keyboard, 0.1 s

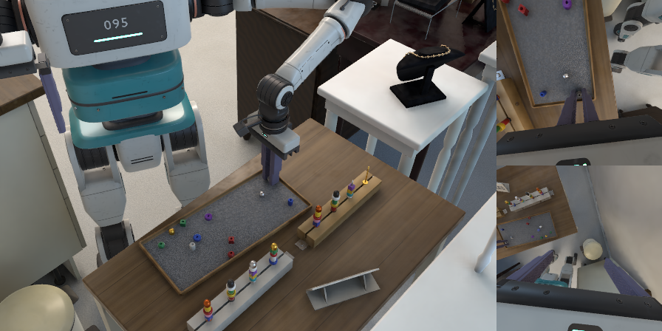R -378 582 643, 0 100 0, -95 0 -30, 128. L 55 946 884, 0 100 0, -64 0 77, 14. Camera 966, 0 72 70, 100 0 0

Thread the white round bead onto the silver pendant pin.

L> r4 x5
